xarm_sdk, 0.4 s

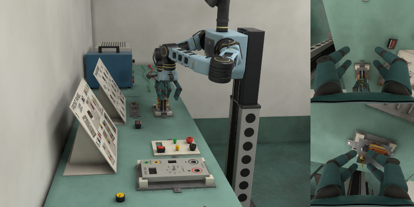R 367 50 114, -5 -2 -100, 28 -96 0, 22, tips 19 -19 131, 19 19 131, -19 19 131, -19 -19 131. L 363 236 161, 0 0 -100, 100 -1 0, 55, tips 19 36 131, 19 -35 131, -19 -35 131, -19 36 131. Base. Camera 582 1778 635, -9 -95 -31, -100 10 1
right.set_servo_cartesian([366.5, 50.4, 113.8, -180.0, 3.2, 16.2])
right.set_gripper_position(167)
right.move_thumb(18.7, -19.3, 130.9)
right.move_index(18.6, 18.9, 130.9)
right.move_middle(-18.6, 19.1, 131.0)
right.move_ring(-18.6, -19.1, 130.8)
left.set_servo_cartesian([363.4, 236.0, 160.9, 179.8, 0.0, 89.6])
left.set_gripper_position(421)
left.move_thumb(18.6, 36.0, 130.5)
left.move_index(18.6, -35.4, 130.9)
left.move_middle(-18.6, -35.3, 130.7)
left.move_ring(-18.6, 35.8, 131.0)
base.move(0.0, 0.0, 0.0)

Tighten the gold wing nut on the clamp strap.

right.set_servo_cartesian([364.6, 50.1, 114.5, -179.9, -0.1, 35.3])
right.set_gripper_position(169)
right.move_index(18.6, 19.5, 131.0)
right.move_middle(-18.6, 18.9, 131.1)
right.move_ring(-18.6, -19.4, 130.9)
left.set_servo_cartesian([363.2, 236.1, 161.0, 179.8, 0.0, 89.6])
left.set_gripper_position(426)
left.move_thumb(18.6, 36.2, 130.5)
left.move_index(18.6, -35.8, 131.0)
left.move_middle(-18.6, -35.6, 130.7)
left.move_ring(-18.6, 36.4, 131.0)
base.move(0.0, -0.2, 0.0)
